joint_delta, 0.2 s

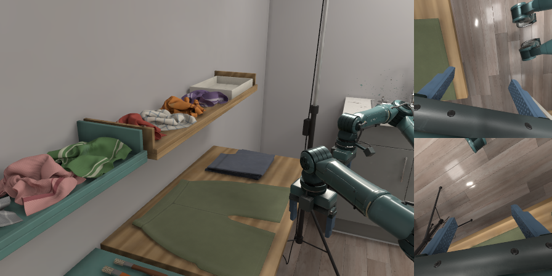R joints 144 58 -125 116 -61 90 -104, 374 -264 965, 0 0 -100, 44 90 0, 95. L joints 114 23 -98 79 -61 89 -66, 495 62 972, -5 -18 -98, -86 51 -5, 95. Torso joints 249. Base. Camera 592 921 1509, 21 -92 -33, -97 -23 1

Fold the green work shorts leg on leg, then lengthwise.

R483492515505498495550497 L501508492503507482572497
